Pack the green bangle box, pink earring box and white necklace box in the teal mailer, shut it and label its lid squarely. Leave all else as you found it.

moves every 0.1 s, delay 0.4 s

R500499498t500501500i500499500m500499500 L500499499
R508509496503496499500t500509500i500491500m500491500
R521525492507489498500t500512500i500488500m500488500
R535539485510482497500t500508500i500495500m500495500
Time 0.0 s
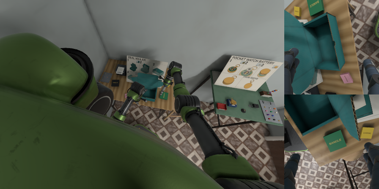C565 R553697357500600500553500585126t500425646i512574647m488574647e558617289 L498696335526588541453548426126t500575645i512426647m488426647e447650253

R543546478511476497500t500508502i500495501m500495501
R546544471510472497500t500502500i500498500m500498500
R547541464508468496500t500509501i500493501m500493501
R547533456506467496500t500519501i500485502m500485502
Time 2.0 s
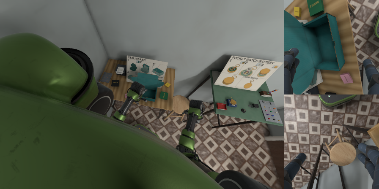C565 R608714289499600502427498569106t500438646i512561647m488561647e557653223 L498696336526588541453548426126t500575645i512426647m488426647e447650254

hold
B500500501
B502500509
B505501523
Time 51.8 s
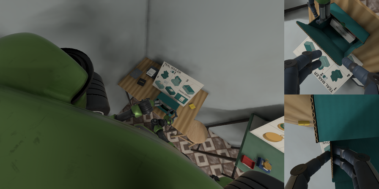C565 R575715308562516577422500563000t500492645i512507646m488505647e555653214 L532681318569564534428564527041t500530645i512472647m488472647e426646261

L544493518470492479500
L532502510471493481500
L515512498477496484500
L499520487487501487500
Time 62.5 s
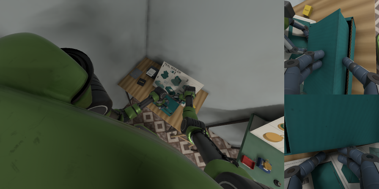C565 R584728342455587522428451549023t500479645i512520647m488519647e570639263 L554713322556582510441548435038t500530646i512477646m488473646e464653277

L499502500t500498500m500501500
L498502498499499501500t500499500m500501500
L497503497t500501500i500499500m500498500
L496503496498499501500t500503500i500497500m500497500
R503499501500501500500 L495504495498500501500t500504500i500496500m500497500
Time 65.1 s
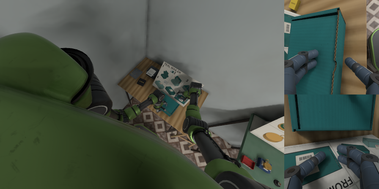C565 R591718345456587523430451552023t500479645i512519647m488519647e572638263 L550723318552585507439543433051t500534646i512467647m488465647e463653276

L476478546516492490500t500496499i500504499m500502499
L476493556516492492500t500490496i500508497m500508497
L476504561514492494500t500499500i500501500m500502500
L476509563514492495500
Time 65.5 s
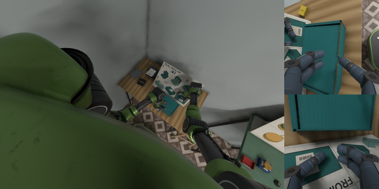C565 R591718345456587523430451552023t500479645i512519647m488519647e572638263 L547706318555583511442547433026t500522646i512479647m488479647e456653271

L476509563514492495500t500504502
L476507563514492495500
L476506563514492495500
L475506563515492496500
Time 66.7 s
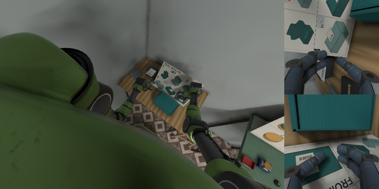C565 R591718345456587523430451552023t500479645i512519647m488519647e572638263 L523708380560554559469584455019t500519646i512482647m488482647e461653277

L485502532
L492500516504497500500
hold
L499499500501499500500
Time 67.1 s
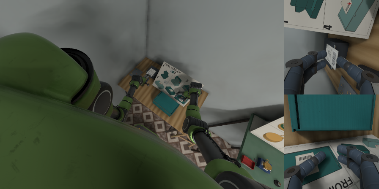C565 R591718345456587523430451552023t500479645i512519647m488519647e572638263 L515709400557541571476591466019t500519646i512482647m488482647e463652286

L500499499
hold
L501507501503501498500
L502521504507502494500
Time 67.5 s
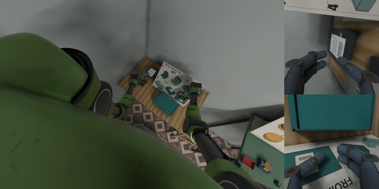C565 R591718344456587523430451552023t500479645i512519647m488519647e572638263 L512710406555538574478593469019t500519646i512482647m488482647e463652288

L503532506510502492500
L504535508511502491500
L506527510509501493500
L508517513
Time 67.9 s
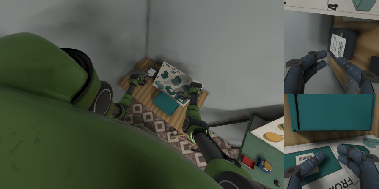C565 R591718345456587523430451552023t500479645i512519647m488519647e572638263 L512710406555537575478593470019t500519646i512482647m488482647e463652288

L510508515
L512503515501500500500
L511501512
L507500507
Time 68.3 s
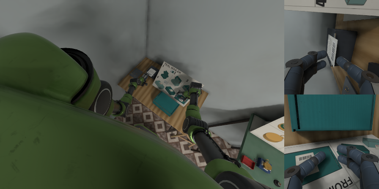C565 R591718345456587523430451552023t500479645i512519647m488519647e572638263 L514720409560523576487597482019t500519646i512482647m488482647e465651294

hold
hold
hold
Lt500496500i500505500m500505500
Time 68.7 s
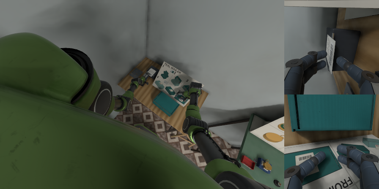C565 R591718344456587523430451552023t500479645i512519647m488519647e572638263 L518722414561520577488598484019t500519646i512482647m488482647e467648303

Lt500495500
Lt500495500i500506500m500506500
Lt500495500i500506500m500506500
Lt500495500i500506500m500506500
Lt500495500i500506500m500506500
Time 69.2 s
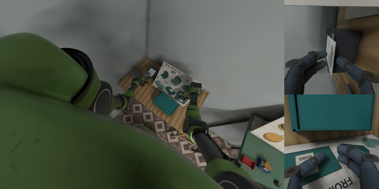C565 R591718344456587523430451552023t500479645i512519647m488519647e572638263 L518723415560520577488598484018t500518646i512483647m488483647e468648304

Lt500495500i500506500m500506500
Lt500499499i500501499m500502499
Lt500494497i500505497m500505497
Lt500488494i500509495m500509495
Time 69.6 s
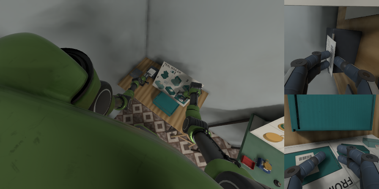C565 R591718344456587523430451552023t500479645i512519647m488519647e572638263 L518723415560520577488598484004t500512646i512490647m488490647e468648304

Lt500484492i500512494m500512494
Li500512495
Lt500486493
hold
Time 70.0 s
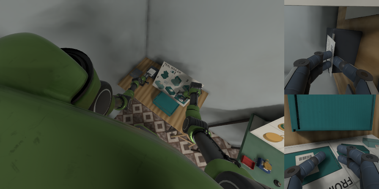C565 R591718345456587523430451552023t500479645i512519647m488519647e572638263 L518723415560520577488598484000t500509645i512493647m488493647e468648304

hold
R497493499501511501500t500491501i500509500m500509500 L498491497m500512495
R494487498502523503500t500483501i500517500m500518500 L497482495
R492482497503532505500t500476500i500525500m500525500 L496471493
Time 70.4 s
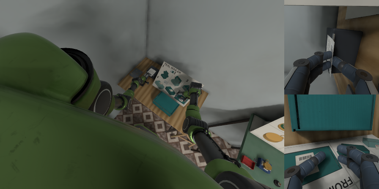C565 R591718344456587523430451552023t500479645i512519647m488519647e572638263 L518723415560520577488598484000t500507644i512494646m488494646e468648304

R491480497503536506500t500481500m500520500 L494462490
R490478497503537507500 L494453486501498500500
R490478498503537507500 L494450478502496501500
R490478497503537507500 L496456463502495502500
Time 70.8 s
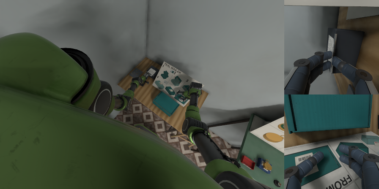C565 R590717344457586528436449558037t500472646i512526647m488526647e571639260 L518721415561520577488598484000t500507644i512494646m488494646e467648301

R490478497503537507500 L499465449502495503500
R490478496503537507500 L506479438502496503500
R489477495503537507500 L513490433501497502500
R488479493503537507500 L520498433500499502500
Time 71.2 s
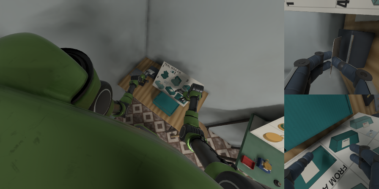C565 R587709345470582549473443578075t500453646i512545647m488546647e567645250 L516705410558521579487598484000t500506644i512494646m488494646e463652286

R487482492503537507500 L526502435
R486489490503534507500 L530504437499502501500
R487496489502529506500 L532505438499503500500
R490500491502519504500 L531505438499504500500
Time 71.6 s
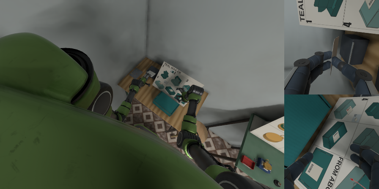C565 R585702345485579560507440580075t500453646i512545647m488546647e564648244 L517699393554522581484597484000t500506644i512494646m488494646e459653271

L530505437499505499500
L527505436499506499500
L525506435499506499500
L527507436499506499500
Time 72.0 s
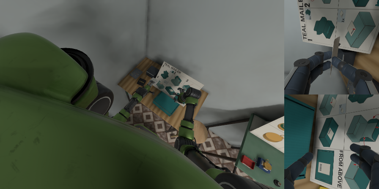C565 R580698342506576564544440567075t500453646i512545647m488546647e559651234 L528700370554524580483597483000t500506644i512494646m488494646e448651260

L531508439498506499500
R500499499 L538509444498506499500
L544511450497505499500
L546511457498504499500
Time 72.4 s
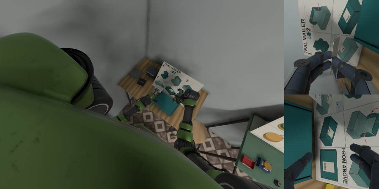C565 R580698341509576565548440564075t500453646i512545647m488546647e559651234 L537702349559524577482597483000t500506644i512494646m488494646e438650261

L542509465498503500500
L528506477
L514502488499502500500
hold
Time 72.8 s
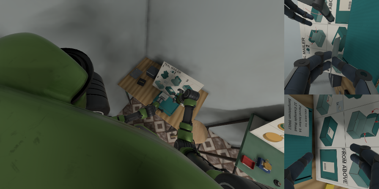C565 R580698341509576565548440564075t500453646i512545647m488546647e559651234 L550705331563525573483597482000t500506644i512494646m488494646e440651269

Lt500488494i500512494m500512494
hold
hold
hold
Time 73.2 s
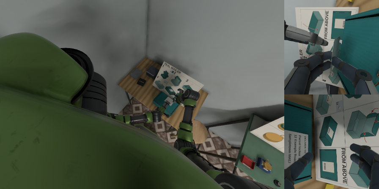C565 R580698341509576565548440564075t500453646i512545647m488546647e558651233 L559707323564526572482597481000t500506644i512494646m488494646e444652272

L500500499
L501500499
hold
L500500500
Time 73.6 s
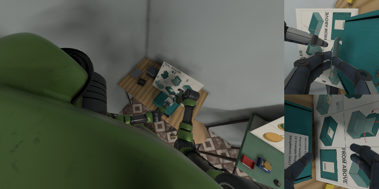C565 R580698341509576565548440564075t500453646i512545647m488546647e559651233 L559707323565526571482597481000t500507644i512494646m488494646e444652271

hold
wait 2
R496505500499494502500 L499506497
R493511501499487504500 L498512495
R490516502498481506500 L497517494
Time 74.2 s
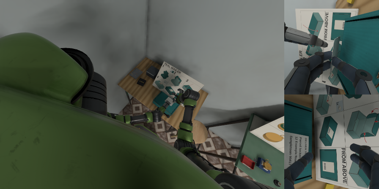C565 R580698341509576565548440564075t500453646i512545647m488546647e559651234 L559707323565526571482597481000t500507644i512494646m488494646e445652272

R489518502499478506500 L496517494
R489519502498478507500 L497512495
R489518502499479506500
R491517501499483505500
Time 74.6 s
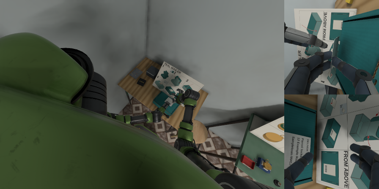C565 R578700341501576565544442568075t500453646i512545647m488546647e559651235 L559710323565526571482597481000t500507644i512494646m488494646e445652272

R493516500499488503500 L499500499
R496515499499493502500
R498514499
R499513499
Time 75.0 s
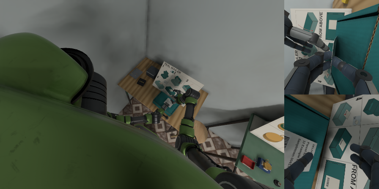C565 R574707342478577560528446579075t500453646i512545647m488546647e562649241 L558714321565526571482597481000t500507644i512494646m488494646e445652272

R500512499
R500508499
hold
R500505500
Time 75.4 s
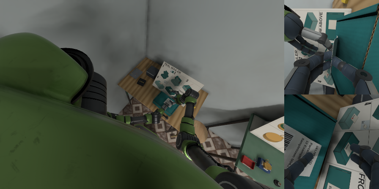C565 R573713342473577558524447581075t500453646i512545647m488546647e563648243 L558714321565526571482597481000t500507644i512494646m488494646e445652272

Rt500496500
Rt500495500
hold
Rt500494500 Lt500494497i500506497m500506497
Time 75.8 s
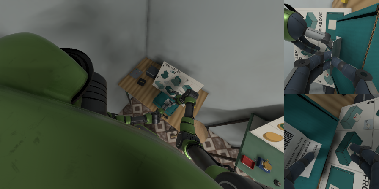C565 R573714342472577557525448582072t500456645i512545647m488546647e564648245 L558714322565526571482597481000t500507644i512494646m488494646e446652272

Lt500499500i500501500m500501500
Rt500493501 L499498499t500502500i500498500m500498500
Lt500503500i500497500m500497500
Rt500492501 L500498500t500504500i500496500m500496500
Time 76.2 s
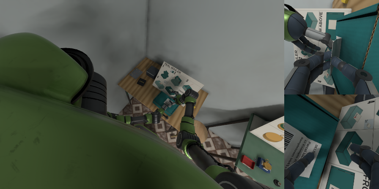C565 R573714342472577557525448582073t500456645i512545647m488546647e564648245 L558714322565526571482597481000t500507644i512494646m488494646e446652272

Rt500492500 L500498500t500505500i500494500m500494500
Rt500491500 Lt500506501
Lt500507501i500496500m500496500
Rt500491500 L500500500497499502500t500506501
